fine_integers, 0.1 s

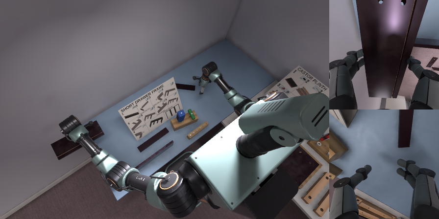R 468 -348 134, 2 2 -100, 71 -71 0, 57, tips 0 -38 145, 12 37 146, -12 37 146. L 597 474 249, 17 13 -98, -99 3 -17, 92, tips 0 60 145, 12 -49 146, -12 -49 146. Base. Camera 115 258 1195, 32 -25 -91, -60 -80 1
46832,-34753,13356,-28941,-11996,-356,5712,0,-3753,14510,1152,3663,14628,-1151,3674,14637,59716,47430,24852,-20455,20951,-398,9197,0,5978,14510,1152,-4916,14640,-1151,-4941,14640,0,0,0

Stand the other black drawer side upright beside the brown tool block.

47162,-34692,13233,-28937,-11997,-314,5779,0,-3812,14515,1151,3636,14631,-1151,3686,14642,60067,47449,24737,-20465,20965,-365,7706,0,986,13721,1151,-829,13844,-1152,-1052,13937,-4799,-710,-46
